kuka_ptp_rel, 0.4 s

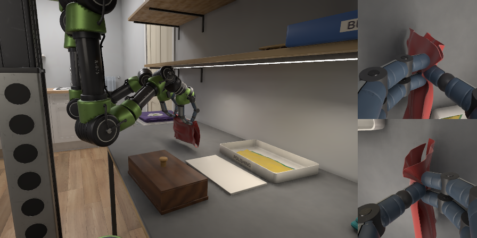R joints -27 -5 128 -24 -70 -156, 497 -82 943, 30 0 -95, -95 1 -30, 0, tips 0 0 142, 12 13 143, -12 11 146. L joints -24 -9 130 -22 -67 -158, 485 98 939, 31 0 -95, 95 -1 31, 0, tips 0 15 143, 12 4 144, -12 4 144. Torso joints 617. Base. Camera 11 -918 1147, 44 87 -20, 89 -45 1

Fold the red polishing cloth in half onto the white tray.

R: PTP_REL {A1 0.39, A2 1.76, A3 -0.19, A4 -1.68, A5 3.19, A6 -0.34}
L: PTP_REL {A1 0.61, A2 1.75, A3 -0.32, A4 -1.16, A5 3.07, A6 -0.50}
